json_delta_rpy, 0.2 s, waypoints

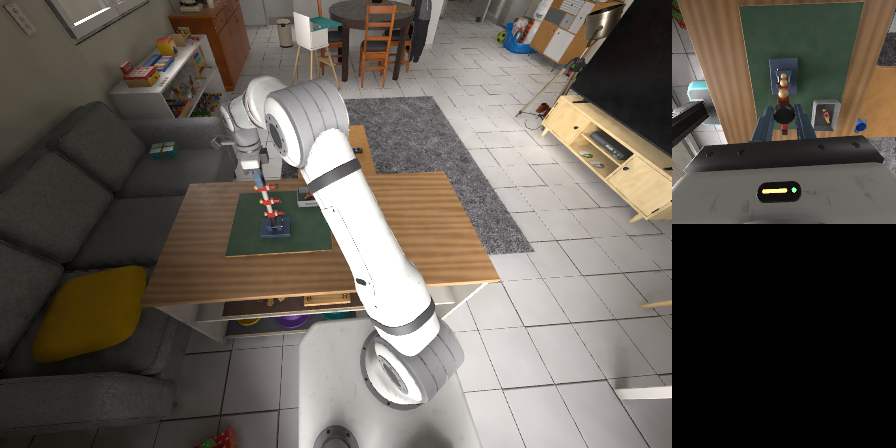R 610 336 1037, 0 1 -100, 100 4 0, 28. Base. Camera -2 143 1580, 60 -6 -80, -9 -100 0

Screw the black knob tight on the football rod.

{"arm": {"position": {"x": 0.1, "y": 0.1, "z": -0.3}, "rotation": {"roll": -0.1, "pitch": 0.0, "yaw": 0.6}, "grip": 0.42}, "base": {"forward": 0.2, "left": 0.0, "turn_left": 0.0}}
